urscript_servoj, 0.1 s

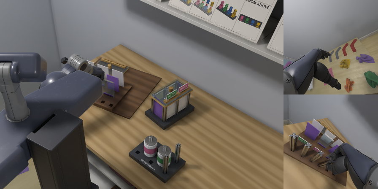R joints 10 50 73 106 -44 -77 -14, 260 -607 120, 0 0 -100, 6 -100 0, 4, tips 15 32 124, 16 59 126, 6 44 74, -10 40 65, -22 39 59. L joints -58 79 38 77 -59 -98 0, 544 -43 337, 0 0 -100, -100 0 0, 96, tips 15 12 123, 21 -106 124, 4 -106 125, -13 -107 122, -28 -104 102. Torso joints 577. Base. Camera -668 465 1292, 39 -64 -66, -85 -53 1
servoj([0.1699, 0.8728, 1.2737, 1.8471, -0.7632, -1.3417, -0.2441]) # right
rq_move(243) # right
set_thumb([0.015, 0.032, 0.124]) # right
set_index([0.016, 0.059, 0.126]) # right
set_middle([0.006, 0.044, 0.074]) # right
set_ring([-0.010, 0.040, 0.065]) # right
set_little([-0.022, 0.039, 0.059]) # right
servoj([-1.0137, 1.3832, 0.6659, 1.3375, -1.0326, -1.7120, -0.0046]) # left
rq_move(0) # left
set_thumb([0.015, 0.012, 0.123]) # left
set_index([0.021, -0.106, 0.124]) # left
set_middle([0.004, -0.106, 0.125]) # left
set_ring([-0.013, -0.107, 0.122]) # left
set_little([-0.028, -0.104, 0.102]) # left
set_torso([0.577])
set_base([0.000, 0.000, 0.0000])

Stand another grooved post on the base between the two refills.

servoj([0.1705, 0.8740, 1.2725, 1.8471, -0.7642, -1.3427, -0.2444]) # right
rq_move(255) # right
set_thumb([0.016, 0.045, 0.121]) # right
set_index([0.018, 0.047, 0.121]) # right
set_middle([0.006, 0.044, 0.071]) # right
set_ring([-0.010, 0.040, 0.063]) # right
set_little([-0.021, 0.040, 0.057]) # right
set_base([0.000, 0.000, 0.0002])
